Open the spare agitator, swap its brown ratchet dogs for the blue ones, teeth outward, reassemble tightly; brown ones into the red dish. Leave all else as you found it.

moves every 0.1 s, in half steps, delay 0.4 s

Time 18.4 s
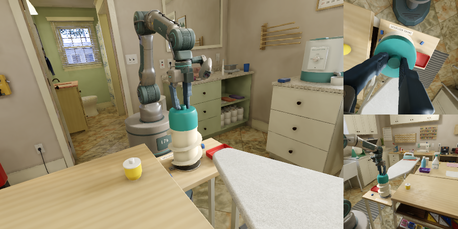C520 R511556416500600500588500548030e469462496

R501488503
R501474503
R501456503
R501434503
R500438504
R499446502
R499452502
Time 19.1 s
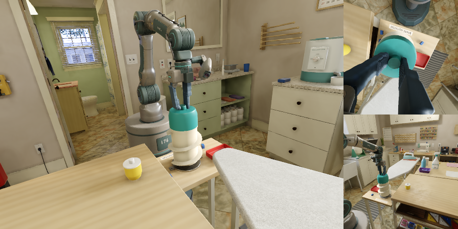C520 R511551416500600500588500548030e468461497

R499464502
R499476502
R499486502
hold
hold
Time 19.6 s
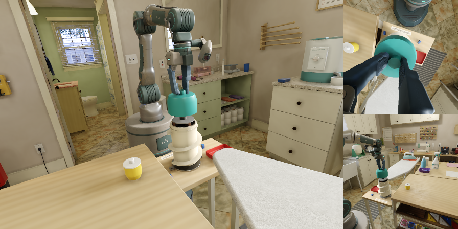C520 R511539416500600500588500548030e467461500

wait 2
R474494493
R448492483
R422494472
R409502466
R398518462
